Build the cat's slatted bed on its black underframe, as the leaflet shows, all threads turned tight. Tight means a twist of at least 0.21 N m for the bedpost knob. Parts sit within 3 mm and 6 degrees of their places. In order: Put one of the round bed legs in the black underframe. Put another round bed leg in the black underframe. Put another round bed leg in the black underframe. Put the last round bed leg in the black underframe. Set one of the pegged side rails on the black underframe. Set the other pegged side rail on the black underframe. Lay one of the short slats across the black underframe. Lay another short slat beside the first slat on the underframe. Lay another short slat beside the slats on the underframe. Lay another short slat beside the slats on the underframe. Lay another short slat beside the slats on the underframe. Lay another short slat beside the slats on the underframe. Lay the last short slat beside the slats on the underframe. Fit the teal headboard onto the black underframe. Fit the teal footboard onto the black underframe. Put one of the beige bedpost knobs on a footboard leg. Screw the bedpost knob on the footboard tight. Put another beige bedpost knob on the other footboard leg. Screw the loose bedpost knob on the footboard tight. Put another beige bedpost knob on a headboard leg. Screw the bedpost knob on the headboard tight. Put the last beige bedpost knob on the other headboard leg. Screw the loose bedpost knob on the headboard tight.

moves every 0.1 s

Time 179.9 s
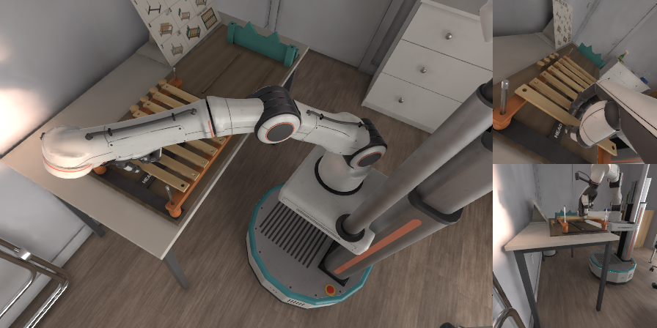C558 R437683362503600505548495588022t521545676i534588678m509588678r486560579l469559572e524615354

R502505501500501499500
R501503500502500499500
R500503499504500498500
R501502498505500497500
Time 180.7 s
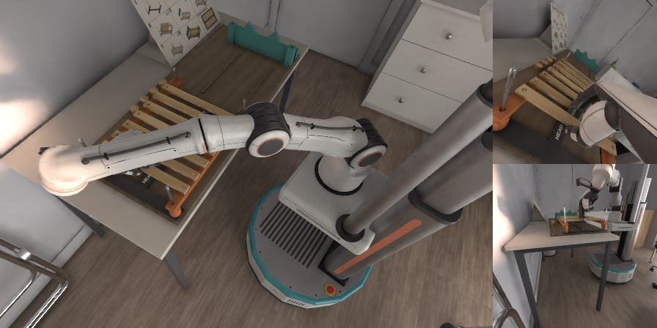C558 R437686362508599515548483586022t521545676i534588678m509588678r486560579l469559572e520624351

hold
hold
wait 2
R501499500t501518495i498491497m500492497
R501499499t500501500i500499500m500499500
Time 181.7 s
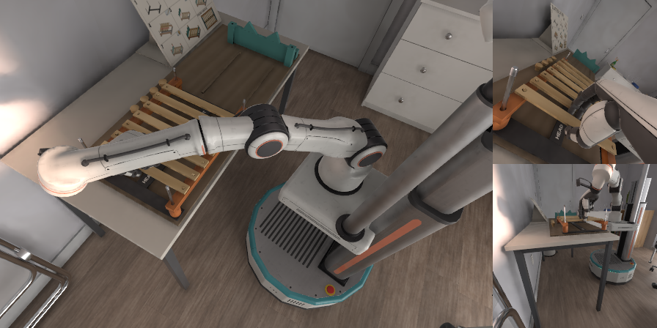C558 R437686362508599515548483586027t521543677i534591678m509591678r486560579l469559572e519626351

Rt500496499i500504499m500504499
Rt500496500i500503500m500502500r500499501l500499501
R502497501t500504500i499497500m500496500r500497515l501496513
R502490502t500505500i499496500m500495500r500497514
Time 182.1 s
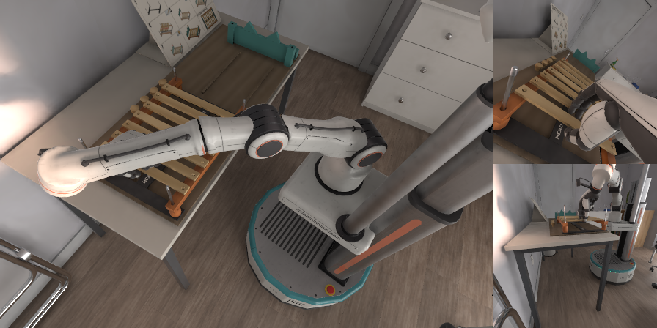C558 R437686362508599515547483586032t521540677i534593678m509593678r486558583l469557576e519625351

R505483506t500505500i500495500m500495500
R512484517499500499500t500503499i500499500m500498499l501500502
R519490530t501510497i500496499m500495498r500500498l501501498
R525493540499500499500t500501500i500498500m500499500r500500501l501500500
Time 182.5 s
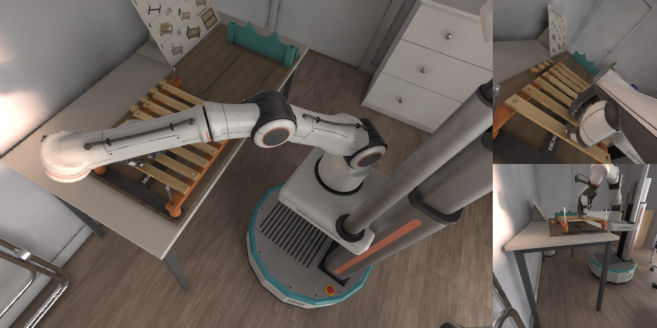C558 R440680369509599514547483587020t521547675i534589678m509587677r486557593l470555584e524616355

R529493545498500499500t500502500i500498500m500498500r500500499l500500499
R530493547t501507498i499496499m500496499r500501497l500501497
R529493548499501499500t500497501i500501500m500501500r500500501l500500501
R530493548499501498500m500503501
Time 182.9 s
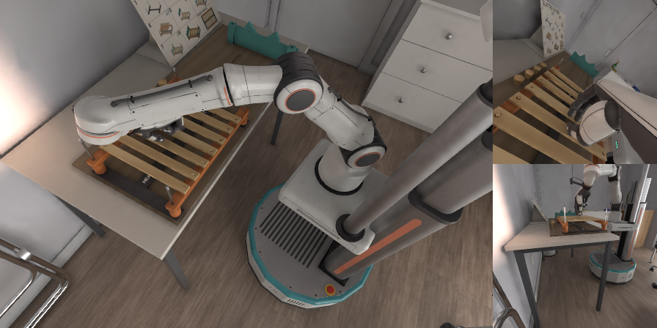C558 R452678389510599511547485587011t522552675i533585677m509584677r486558591l470556582e535599365

R530492549499500498500l500500502
R529493547
R529493548500500498500
R530493548499500498500
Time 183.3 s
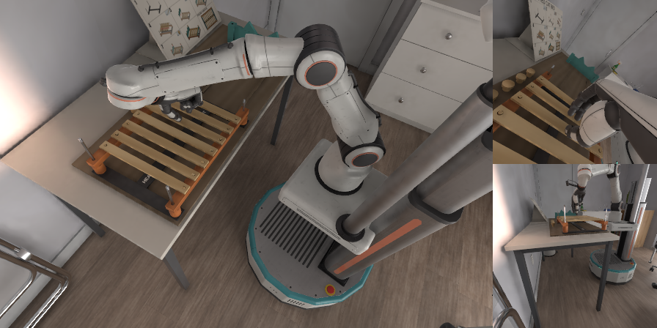C558 R463675410512599509547486587021t521545677i534588678m509588678r486557594l469556584e545590374

R530493548499500498500
R529493548
R529493549500501498500
R529492548499501498500
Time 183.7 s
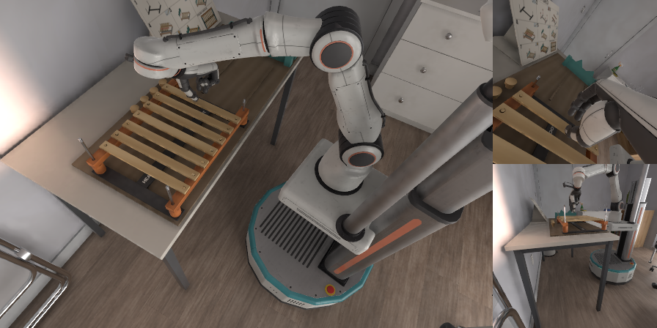C558 R475673431514599506547487588022t521545677i534588678m509588678r486557594l469556584e553585381

R530493549
R529493548500500499500
R529493548500500498500
R529493549500500498500
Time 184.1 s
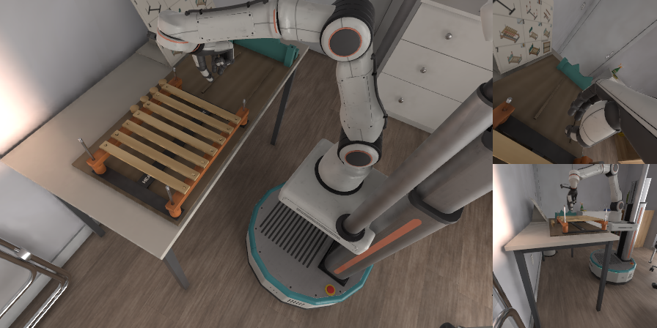C558 R487671453516599504547489588022t521545677i534588678m509588678r486557594l469556584e560582387

R529493549500500499500
R530492549499500499500
R529493548
R529493548500500498500
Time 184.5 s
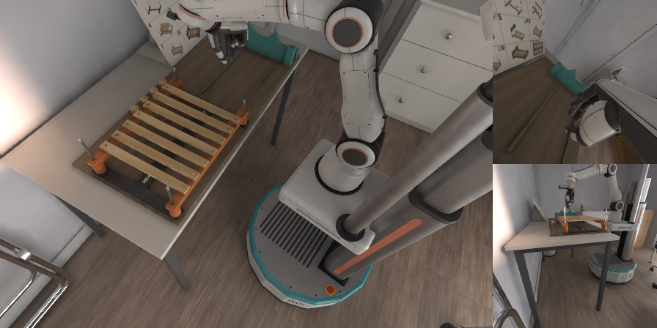C558 R498668474518598501547491588022t521545677i534588678m509588678r486557594l469556584e564582393

R530493549500500498500
R529493548500500498500
R529493548
R529493549500500499500
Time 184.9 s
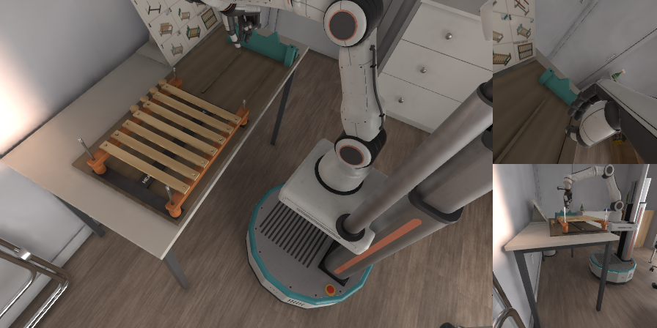C558 R510666495520598499547491588022t521545677i534588678m509588678r486557594l469556584e565583400

R529493548500500499500
R529493548500499498500
R529494548500499498500
R528498546500500499500
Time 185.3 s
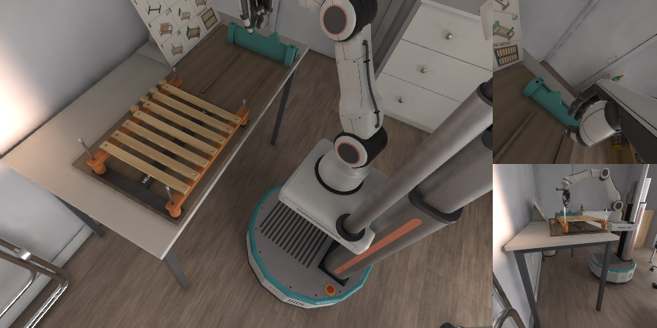C558 R521663516522598497546493588022t521545677i534588678m509588678r486557594l469556584e565587410

R527505544500500499500
R520518534
R514529524501500499500
R507530512
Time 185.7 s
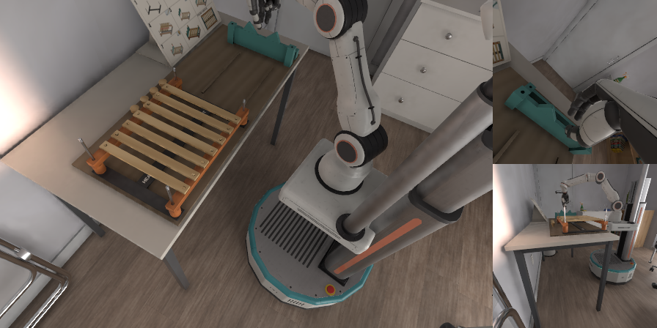C558 R530671531523597495546494588022t521545677i534588678m509588678r486557594l469556584e564593419

R503525504
R500514500
hold
hold
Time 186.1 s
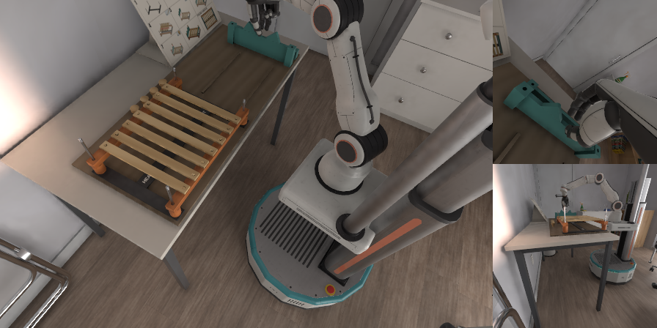C558 R531678533523597496546493588022t521545677i534588678m509588678r486557594l469556584e564594421

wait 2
R500499499
hold
R500499498
R499499498
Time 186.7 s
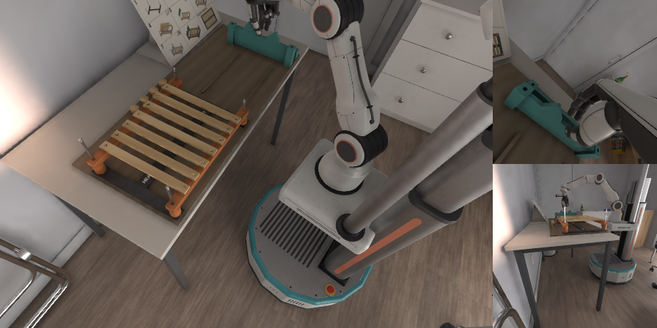C558 R531678533523597496546492588022t521545677i534588678m509588678r486557594l469556584e564594421

hold
hold
hold
R501506499
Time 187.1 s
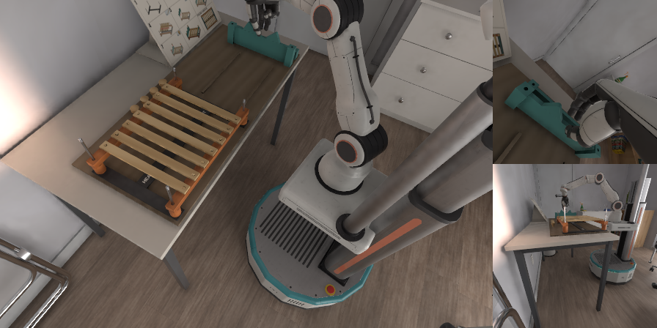C558 R530678532523597496546492588022t521545677i534588678m509588678r486557594l469556584e563594421

R501513499
R500518498
R500518498
R500516499
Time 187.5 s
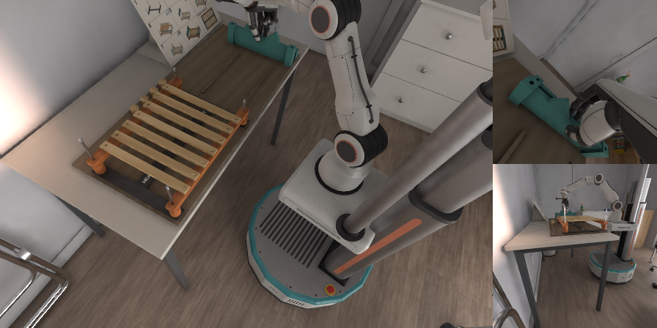C558 R530686532523597496546492588022t521545677i534588678m509588678r486557594l469556584e563595422

R501513499t500504500i500499500m500497500
R501508499t500506500i500496500m500495500
R501503499500500500500t500506500m500495500
Rt500505500i500496500m500495500
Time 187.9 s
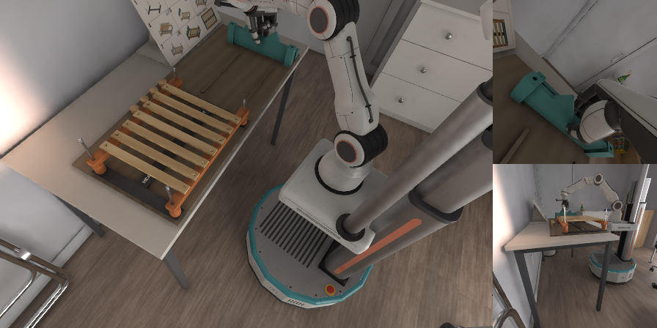C558 R530689532523597496546492588012t521551677i534584678m509583678r486557594l469556584e562596423

R500499499t500504500i500496500m500499500
Rt500499500
Rt500501499i500501500m500498499
Rt501514496i499495498m500492497r500500498l501500499
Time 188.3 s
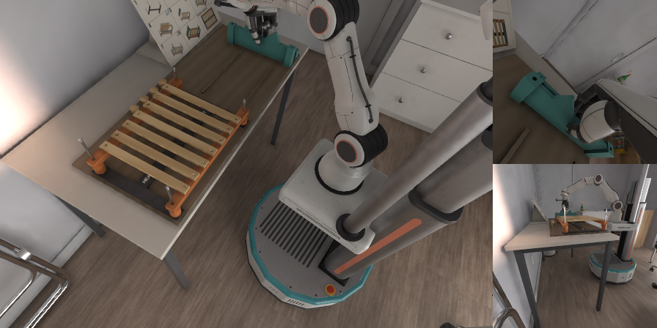C558 R530689532523597496546492588010t521551677i534583678m509582678r486557594l469556584e562596423

Rt503527490i498489496m499487494r500500496l501501496
Rt504535486i497484494m499483492r500500496
Rr500500496l501501496
Rt504532486r500500496l501501497
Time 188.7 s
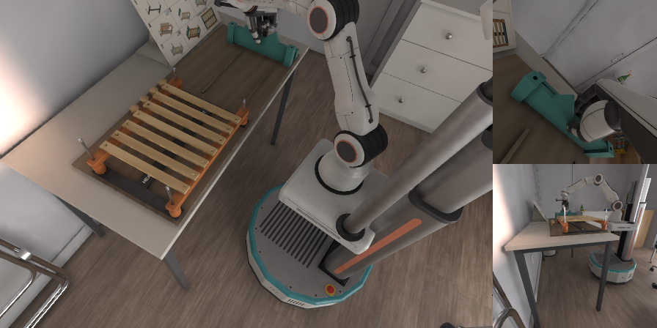C558 R530689532523597496546493588006t522555676i533582677m510582678r486557589l470557580e562596423

Rr500501496l501501497
Rr500501496l500501497
R501495500e500497501
R501490500r500501496l500501497e500492501
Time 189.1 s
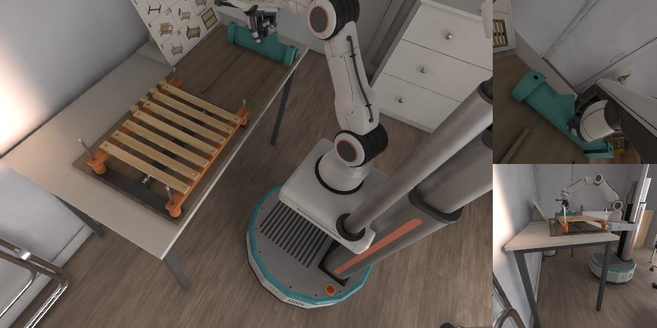C558 R530688532524597496546493588006t522555676i534582677m510582678r486558584l470558576e562596423

R500483499e500485500
R500477499r500501496l500501497e500481500
R500471499e500478499
R501473499r499502498e500478500
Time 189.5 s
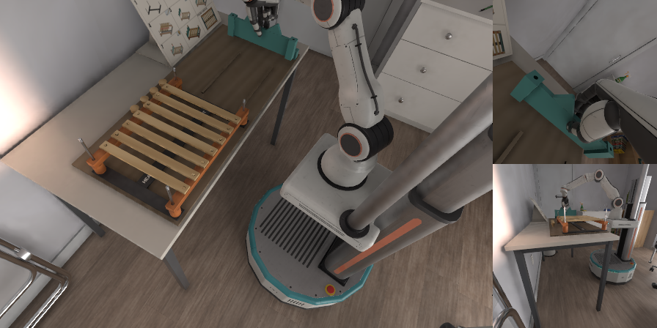C558 R530678532523597496546492588006t522555676i534582677m510582678r486559580l469560573e562588422

R500475499e500478500
R500478499e500479501
R500478500e500480501
R501478499e500480501
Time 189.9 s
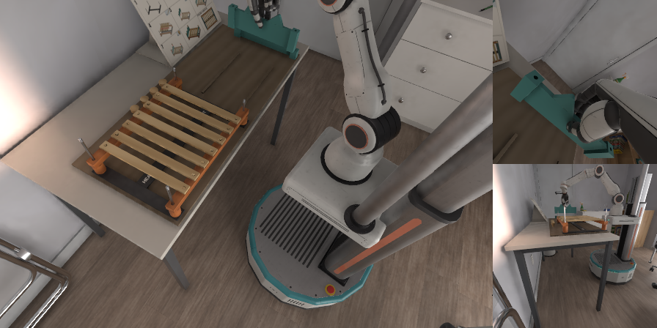C558 R530669532523597496546492588006t522555676i534582677m510582678r486560580l469560573e562579422

R501477499e500480500
R501478499e500480500
R500478499e500480501
R500479499e500480501
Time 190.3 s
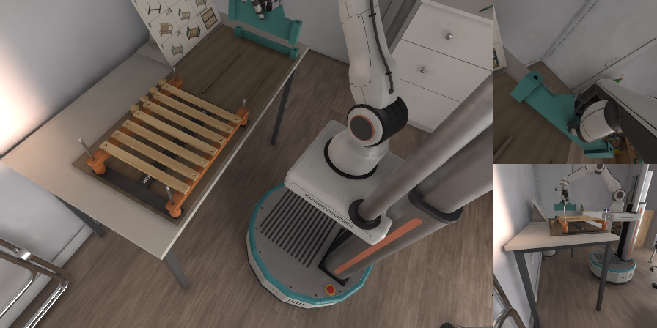C558 R530660532523597496546493588006t522555676i534582677m510582678r486560580l469560573e562570422

R500478499e500480501
R501478499e500480501
R501478499e500480501
R501481499e499480501
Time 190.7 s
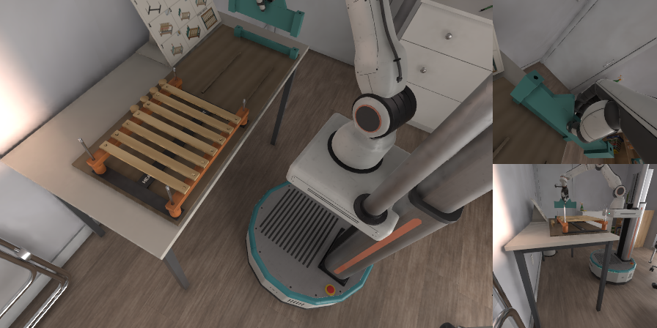C558 R530651532523597496546492588006t522555676i534582677m510582678r486560580l469560573e562561422

R500487499e499483502
R500493499
hold
R501498499
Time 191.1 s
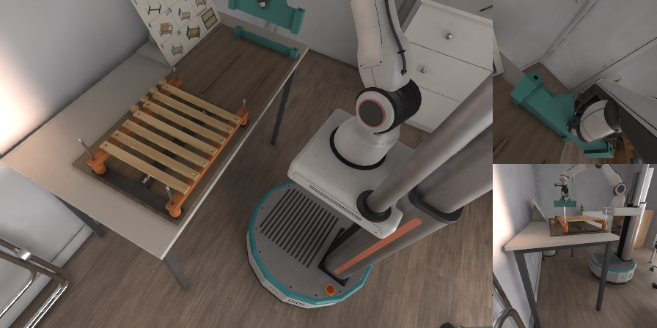C558 R530649532523597496546493588006t522555676i534582677m510582678r486560580l469560573e562556423

hold
hold
hold
B500506501
B501517503
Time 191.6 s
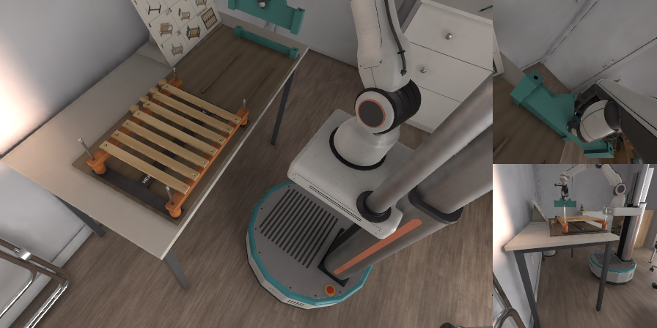C558 R529649531523597496546493588006t522555676i534582677m510582678r486560580l469560573e562556422

B503531506
B504544509
B504554511
B504560512
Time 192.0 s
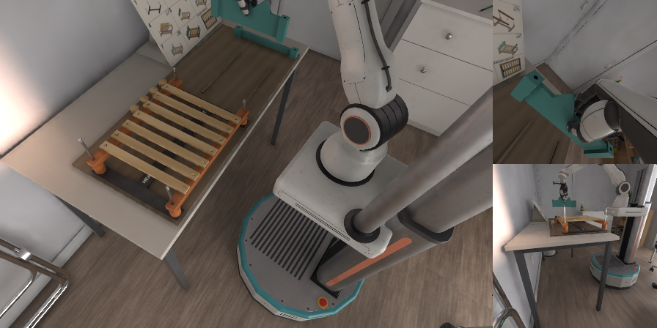C558 R511649514523597496544493590006t522555676i534582677m510582678r486560580l469560573e548556408

Rt503531487m498483491r500501499 B504561512
B504559512
B504552511
B504543509
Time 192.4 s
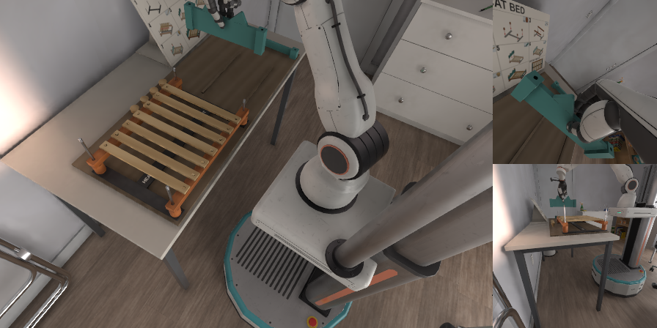C558 R489649491524597498540492591006t522555676i533582677m509581678r486561579l469560572e530556387

B503531506
B501518504
hold
hold
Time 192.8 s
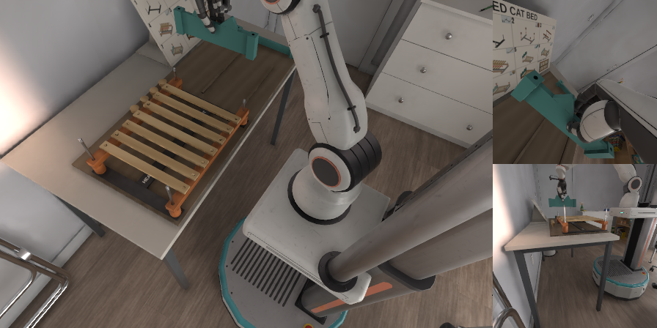C558 R484649485524597498540492592006t522555676i533582677m509581678r486561579l469560572e524556379

hold
hold
hold
hold
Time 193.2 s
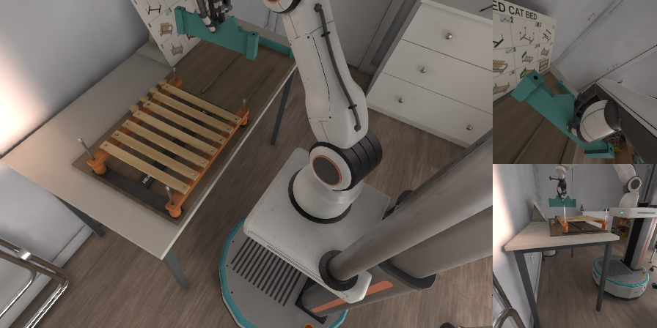C558 R484649486524597498540492592006t522555676i533582677m509581678r486561579l469560572e524556379

hold
R499490496
R497483492
R493483481
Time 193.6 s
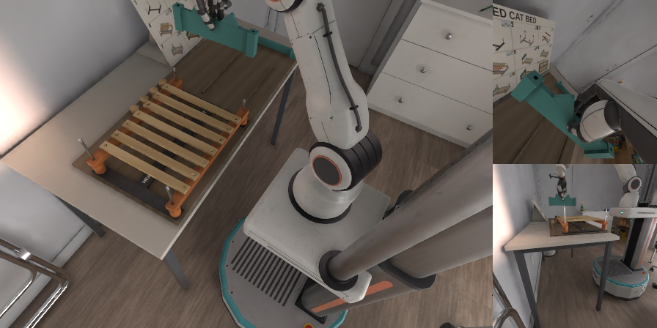C558 R483645484523597498540492592006t522555676i533582677m509581678r486561579l469560572e524555378

R489491470
R483495460500501500500
R480497454
R479498451
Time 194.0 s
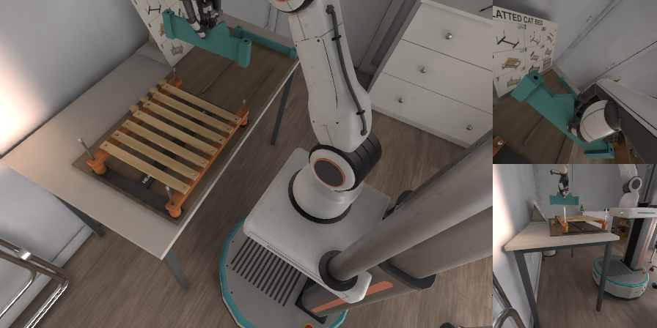C558 R476643466523597499540492591006t522555676i533582677m509581678r486561579l469560572e525550369

R479497451499501500500
R479497451
R479497451
R479498451498501499500
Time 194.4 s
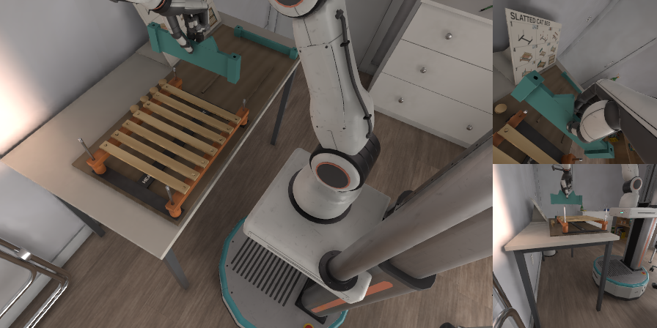C558 R468643445523597499541491591006t522555676i533582677m509581678r486561579l469560572e525546360

R479497451499502500500
R479498451
R479497451498501500500
R479498451
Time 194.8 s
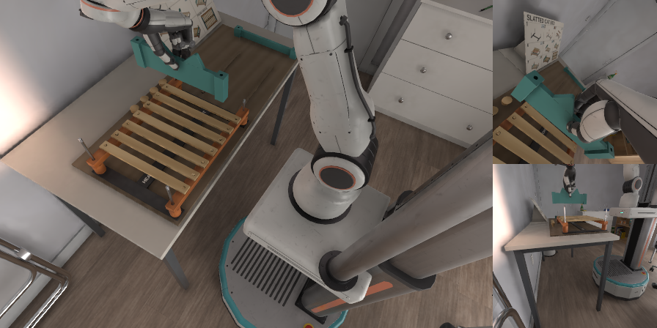C558 R459642423523597498542491590006t522555676i533582677m509581678r486561579l469560572e523545352

R479498451498501500500
R480498451
R479497452499501500500
R479497452
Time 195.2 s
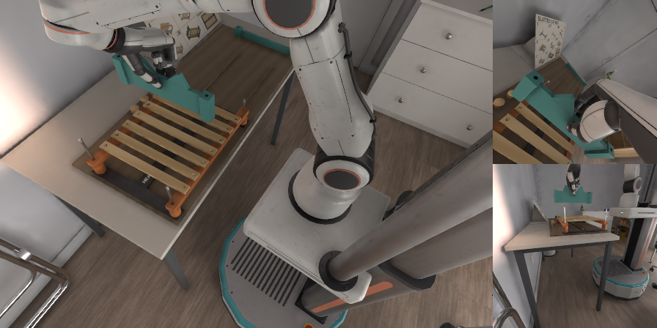C558 R451641402524597498543491590006t522555676i533582677m509581678r486561579l469560572e520545346

R479498452498501500500
R480498451
R480498452499501500500
R479497451499501500500
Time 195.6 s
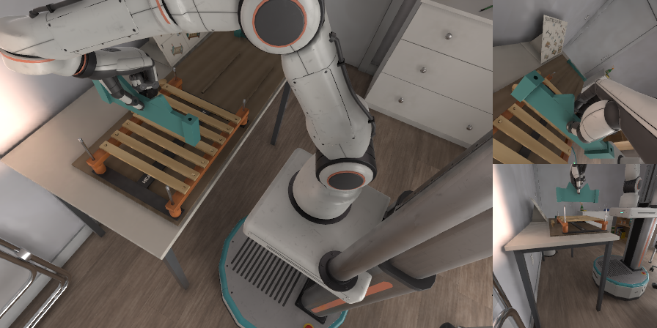C558 R442640381524597498544491589006t522555676i533582677m509581678r486561579l469560572e515547340

R479498452
R480498453498501500500t502531487m498483492
R480498453
R483498458499501501500
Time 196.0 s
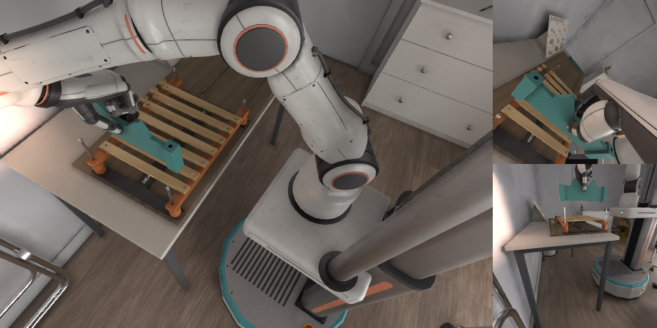C558 R434640360524597497545491589006t521555676i533582677m508581678r486561579l469560572e509551333

R486499464
R491503478
R495508488
R499507496
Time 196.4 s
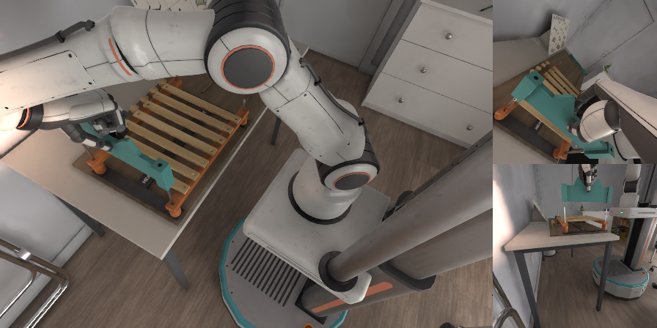C558 R430643351523597497546491588006t521555676i533582677m508581678r486561579l469560572e504555329

hold
R501498501499500500500
hold
hold
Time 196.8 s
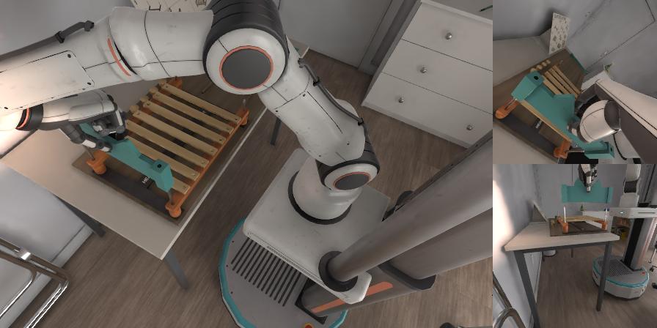C558 R430643351524597496546492588006t521555676i533582677m508581678r486561579l469560572e504555329

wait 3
R502498501
R503498501
hold
R502498501
hold
hold
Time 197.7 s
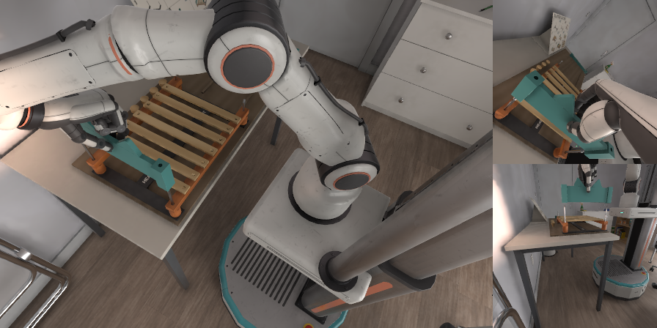C558 R430643351524597496546492588006t521555676i533582677m508581678r486561579l469560572e504555329

R501502500500499500500
R500505499501498500500
R501506499
R501505499
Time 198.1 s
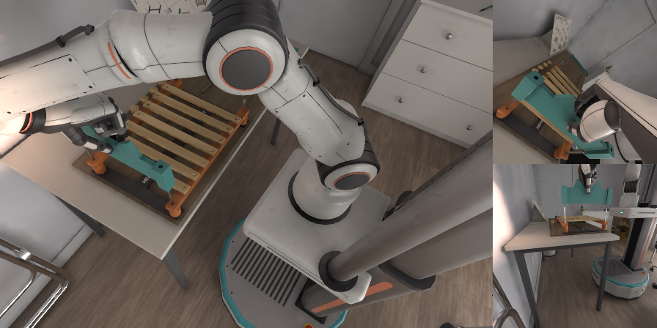C558 R430645351524597498544491589006t521555676i533582677m508581678r486561579l469560572e504555329

R502504500t502530487
R502504500
hold
hold
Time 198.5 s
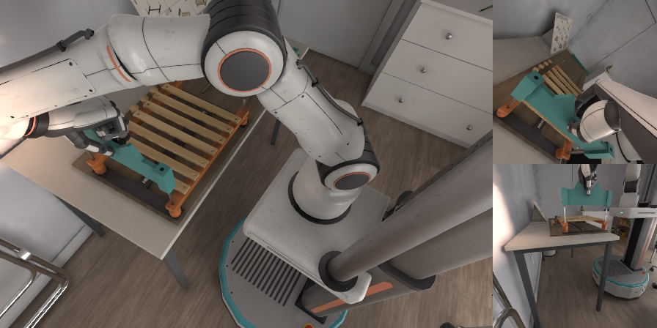C558 R430647351524597498544491589006t521554676i533582677m508581678r486561579l469560572e503556328

hold
hold
hold
R501507501
R501516501
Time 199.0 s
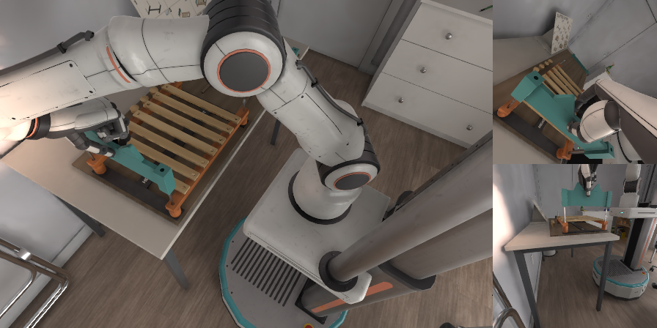C558 R430649351524597498544491589006t521554676i533582677m508581678r486561579l469560572e503556328

R501523500
R501524500
R502526500
R502525500
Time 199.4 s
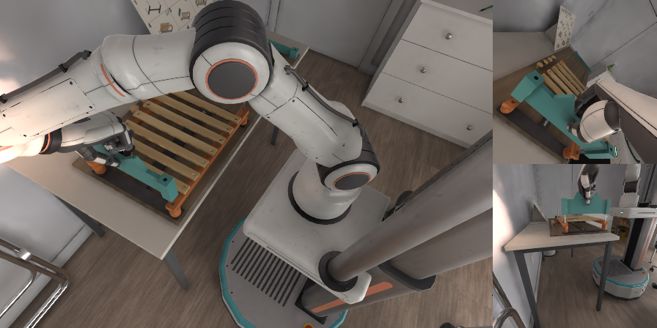C558 R430661351524597498544491589006t521554676i533582677m508581678r486561579l469560572e500559328

R502525500
R501524500500500500500
R501518500
R501511500
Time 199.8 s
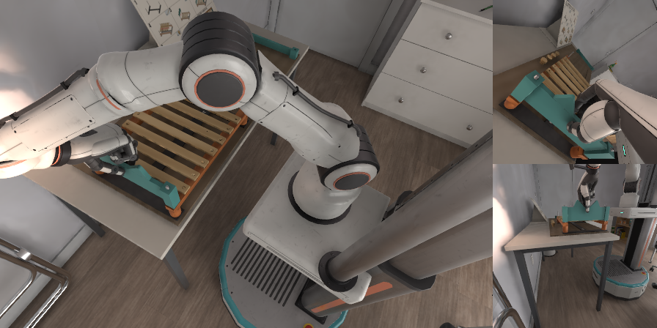C558 R430671351524597498544491589006t521554676i533582677m508581678r486561579l469560572e496563328

R502504501
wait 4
Rt500516495i499492497m500492496
Rt500501500i500499500m500499500
Rt500499500i500501500m500501500
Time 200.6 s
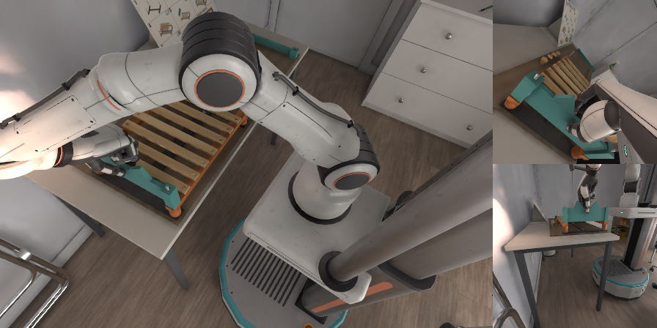C558 R430671351524597498544491589009t521553677i533582678m508582678r486561579l469560572e496563328

Rt500499500i500502500m500502500
Rt500499499i500502499m500502499
Rt500498500i500503500m500502500
Rt500492500i500506500m500506500r500500504l501497503
